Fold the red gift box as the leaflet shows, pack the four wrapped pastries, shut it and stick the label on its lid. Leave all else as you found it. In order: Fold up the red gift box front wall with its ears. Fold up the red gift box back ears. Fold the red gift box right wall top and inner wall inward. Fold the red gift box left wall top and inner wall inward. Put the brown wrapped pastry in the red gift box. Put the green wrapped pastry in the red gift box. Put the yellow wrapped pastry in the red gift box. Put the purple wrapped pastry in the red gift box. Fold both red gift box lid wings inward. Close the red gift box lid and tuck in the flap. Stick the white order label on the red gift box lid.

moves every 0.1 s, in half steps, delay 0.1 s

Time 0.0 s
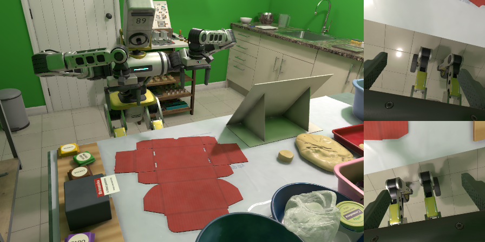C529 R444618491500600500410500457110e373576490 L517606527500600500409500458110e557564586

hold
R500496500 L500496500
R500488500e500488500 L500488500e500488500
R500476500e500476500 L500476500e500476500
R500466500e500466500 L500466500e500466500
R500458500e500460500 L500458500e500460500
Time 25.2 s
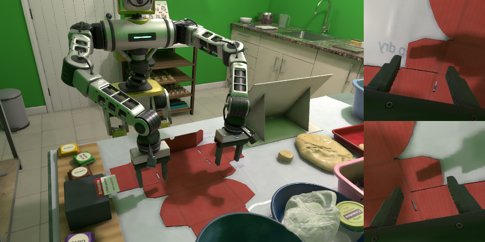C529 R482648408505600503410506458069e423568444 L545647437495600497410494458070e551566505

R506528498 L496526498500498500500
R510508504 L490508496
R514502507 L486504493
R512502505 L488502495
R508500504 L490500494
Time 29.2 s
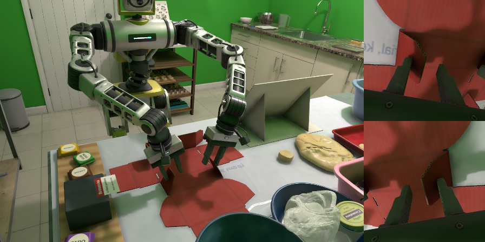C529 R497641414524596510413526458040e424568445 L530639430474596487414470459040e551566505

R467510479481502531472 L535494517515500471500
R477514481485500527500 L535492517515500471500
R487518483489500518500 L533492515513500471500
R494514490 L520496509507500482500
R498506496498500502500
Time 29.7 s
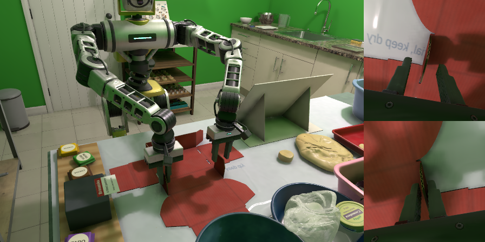C529 R490645409502600497410501457012e431567447 L539637434500600499410500457040e548559502

hold
R502500502500500500488
hold
R500500500
hold
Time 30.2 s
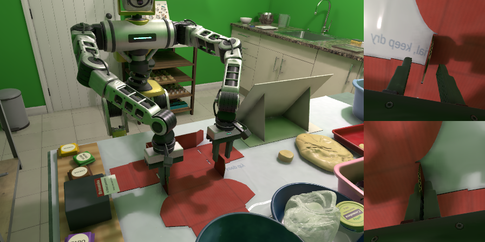C529 R491645409502600497410500457002e432567447 L539637434500600500410500457040e548559502

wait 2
R498496500488500495500 L498494502502500502500
R496492504474500489500 L496486506506500504500
R494490508469500485500 L496482506506500504500
R496492508469500485500 L496482506506500502500
R496492508469500485500e472468489 L498484506506500502500
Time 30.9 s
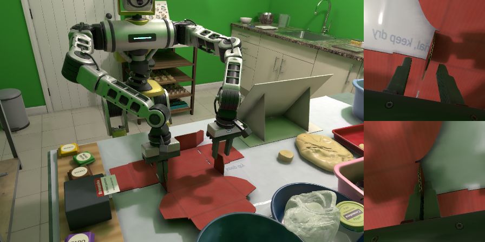C529 R490643410510597479409500458002e423562443 L538635435498600503410499457040e548559502

R496492510469500485500 L496484506506500504500
R496494510469500485500 L496484506506500504500
R494496510469500485500 L496484506506500504500
R496496508469500485500 L496484506506500502500
R496496508467500485500 L498484506506500502500
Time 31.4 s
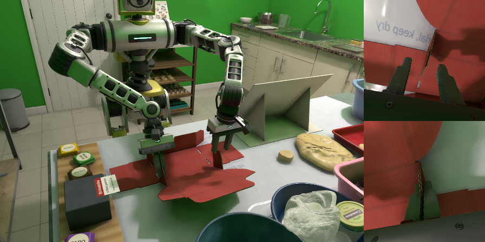C529 R488641413522585453410500457002e416556441 L537630437495599509410499457040e548557501

R494498510467500485500 L496484506506500504500
R496498510471500487500 L496484504506500504500
R498498504482500491500 L498490502
hold
hold
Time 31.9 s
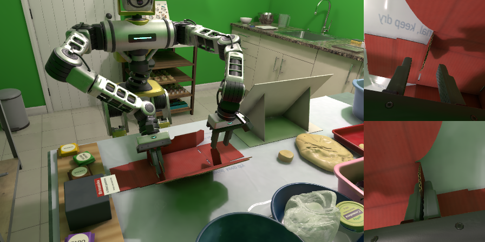C529 R488640415531570436410501457002e412560441 L536627438493599513410499457040e547556501

hold
hold
L498542504504500500494
L494578508504502500486
L492570506
L494538502500500500474
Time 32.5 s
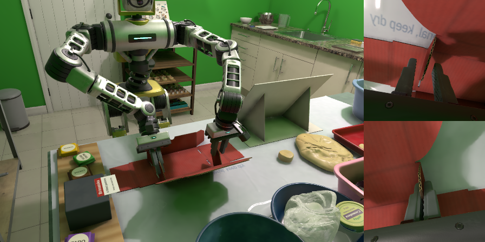C529 R488640415531571436410501457002e412560441 L536637439493599516409500458026e545561500

L494516500
L500508500
L498508500
hold
hold
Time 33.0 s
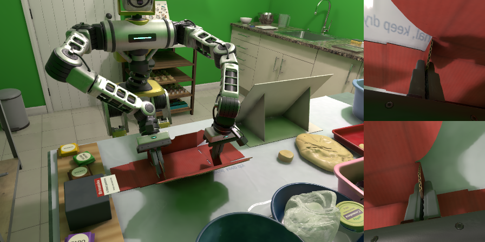C529 R488640415531570436410501457002e412560441 L535639439493599515410500457002e543563499

R500498498498500500526
R500494502
R491474522
R480454545 L500508502498500498500
R470444549504500500500 L498508504488500495500e529478519
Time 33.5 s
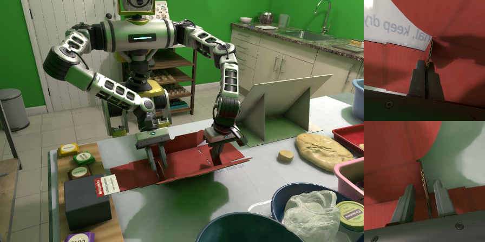C529 R485635420531570436410501457028e410557440 L534639439493599515410501457002e543563499

R460446540512498502500 L496510508476500489500
R443456518528494503500 L496510512467500485500
R426466499544492504500 L496512512467500485500
R417472489550490504500e385452525 L496512512467500485500
R419474485552492502505e389484531 L496512512467500485500
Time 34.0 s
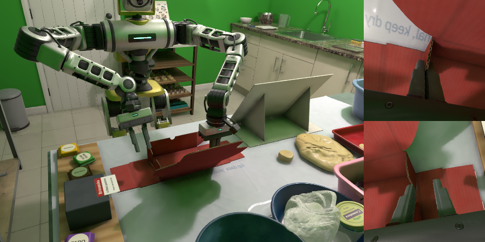C529 R470624425532584456412509454028e393545442 L533640441505600491410500457002e554555506

R423488473554498498500e407508530 L496514512469502485500
R428504461554504496506 L497516514471500485500
R434516451550510494500 L495516514471500485500e517508517
R438526449548514494506 L495516514471502487500e519528519
R440530446546516494500e496524502 L495516514473502487500e515534515
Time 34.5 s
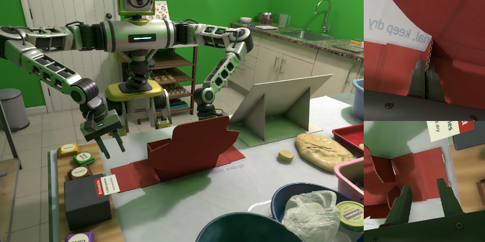C529 R450624415534594498411532466046e372547448 L532641444519590460410500457002e560552512

R446528450542514494500e516538489 L495516512476500489500
R469516467526508497500 L496512508486500495500
L498510504496500498500
hold
hold
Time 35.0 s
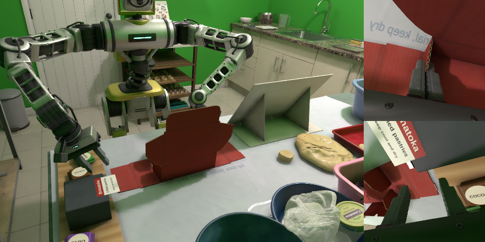C529 R441628407538591519411541483045e374554446 L531642446526580446410500457002e562558515

R500514500 L502508504497500516500
R500530502500502500500 L506506506489500530500
R502536502 L508506508487500535500
R506532502 L508504508487500533500
R532524511498500500500 L504504506493500522500
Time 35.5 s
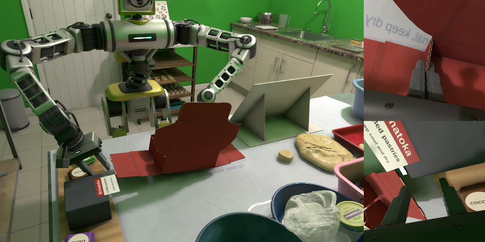C529 R441634407538591518410541483045e375556446 L533642446510579439411479459002e568560523

R559512518 L500504504500500506500
R557494516492498496500 L496504500507498488500
R542476510482496491500 L492504498511500478500
R547472514475492487500e488474502 L484504497511502482500
R553476516472488489500e494476502 L486504497507502488500
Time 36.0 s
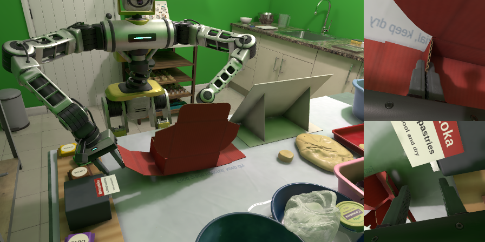C529 R453633411542590510413543477045e378556445 L533642446517580442411487457002e567559522

R553486518470488495500e512480496 L488506498507502488500
R551494518472488503500e528476491 L490508498509502486500
R557484522476488511500e549464486 L492508498
R563476525483488517500 L494508500502504500500
R559484524489490516500
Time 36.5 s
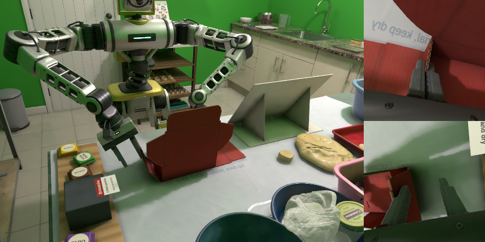C529 R468628416540591493416534457045e383549443 L532642446526580447410500456002e562558515

R547490520
R541496518500498498500
R541502516505496488515
R534514511513492473500
R526520507520488457485
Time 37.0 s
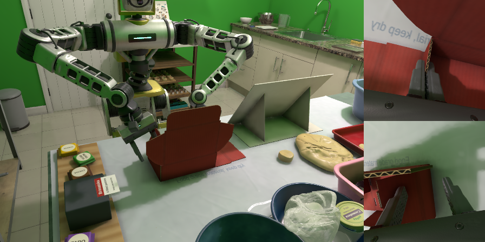C529 R480627422541591494419534453060e394546441 L532642446526580446410500457002e562558515

R528516509522488453500
R530512511516490461485
R524516511500498490500
R512524505481508521500e544446488
R504530504469512531500e566420487
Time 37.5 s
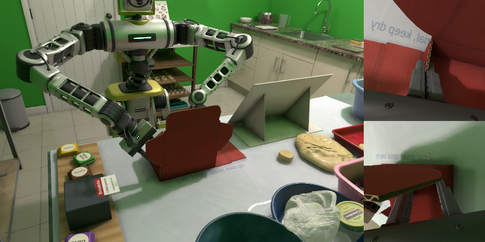C529 R487631424562578506433557452037e388562442 L532642446526580446410500457002e562558515

R498534500465514527495e566430493
R494538500465514525500e560464498
R494540502467514523500e548506498
R494540502465516523497e536542497
R494538500461520522500
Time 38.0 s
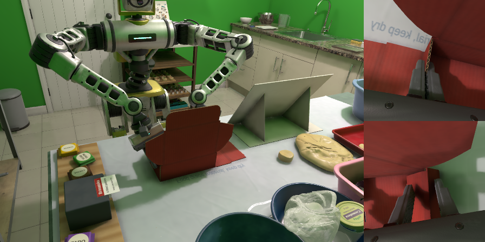C529 R487640425539586469416520449030e405553440 L532642446526580446410500457002e562558515

R494534498461520518496
R496520498473514515500
R494508498489510512489
R490500494
R490498492498502504490
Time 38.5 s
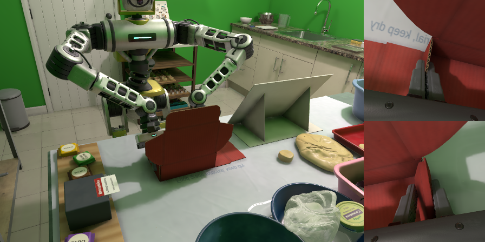C529 R486644425526582448409502458023e413558441 L531642446526580446410500457002e562558515

R490496488498500504490
R491496486498500504490
R496500490498500504490
R496500492496500504491
R496500496496500504491
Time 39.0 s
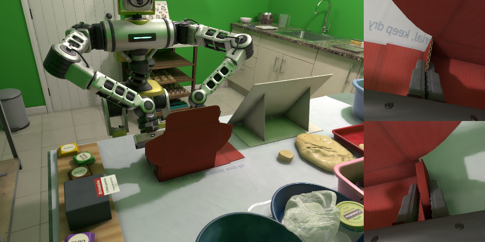C529 R485643423526582449410502457016e412557441 L531642446525580446409500458002e562558515

hold
R500502498
hold
R500502498500500502495
hold
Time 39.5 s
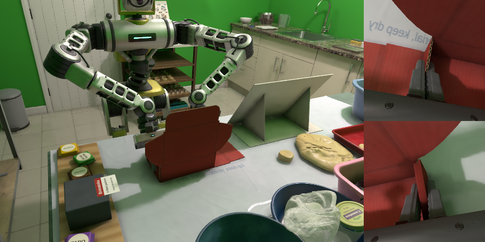C529 R484643423526582448410501457009e412557441 L531642446525580446409500458002e562558515

hold
R502510502
R502520502
R502530502
R502538502
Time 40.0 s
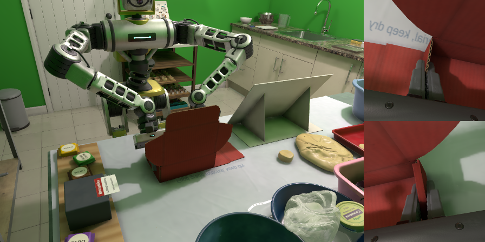C529 R484644423525581447410500457010e412558441 L531642446525580446409500458002e562558515

R500546502
R500548502
R500548502 L500506500
R498550502
R498546502
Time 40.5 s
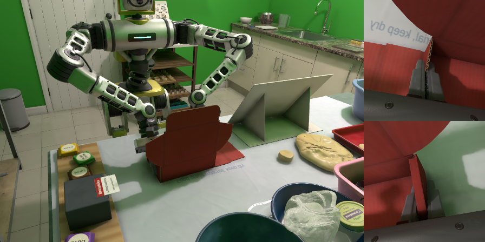C529 R484648423525582448410500457010e414561441 L531642446526580446410500457002e562558515

hold
hold
L502504496500500500500
hold
hold
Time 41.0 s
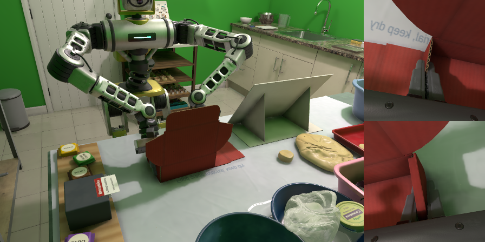C529 R484648423524582448410500457009e414561441 L531642446526580446410500457002e562558515

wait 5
R498540500 L502504496502500500512
R498530500 L500506498
R498520500 L500506500504500502514
R498508500
R498500500498500498495 L498492504
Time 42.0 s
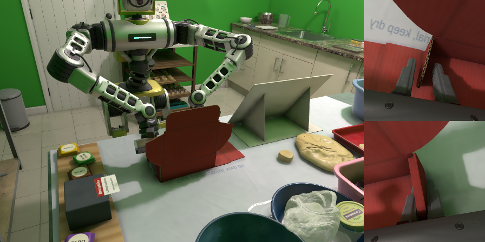C529 R484648423524582448410500457009e414560441 L531643446525581447410500457028e562558515

R498498498 L485454531
R496498498 L474414555
R482498499 L474416549502500502500
R466500497 L473440531506500506493
R458500496 L461470528512502509500
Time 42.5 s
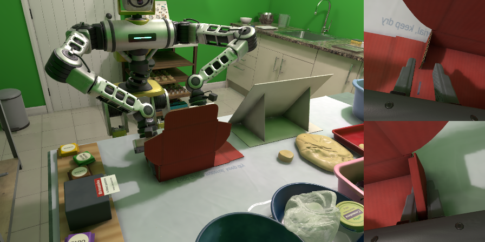C529 R481648423525582448410500457009e409560441 L526628456524582448409499457027e566548520

R456500496500502500500 L447492534519504513495
R458502498 L442504538523504517500
R458502498 L440506541523504517495
R458500498500502500500e454502502 L438508541523502517500e485496481
R458500498e452514506 L438506539521502517497
